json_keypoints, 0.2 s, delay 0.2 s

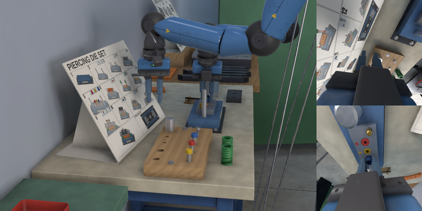R 299 -179 78, -6 -23 -97, 96 -28 0, 19. L 497 -16 120, 0 0 -100, -99 16 0, 22. Base. Camera 630 1392 513, -10 -95 -28, -99 10 -1
{"right": {"points": [306.3, -151.6, 194.8, 279.9, -173.8, 78.3, 317.1, -184.7, 78.4]}, "left": {"points": [496.7, -15.6, 240.4, 476.0, -12.7, 120.4, 517.4, -19.5, 120.4]}, "base": [0.0, 0.0, 0.000]}

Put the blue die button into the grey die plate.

{"right": {"points": [305.6, -152.0, 189.1, 288.6, -175.3, 72.2, 308.1, -181.0, 72.3]}, "left": {"points": [496.8, -15.9, 240.4, 476.1, -12.8, 120.4, 517.4, -19.6, 120.5]}, "base": [-0.1, 0.1, 0.000]}
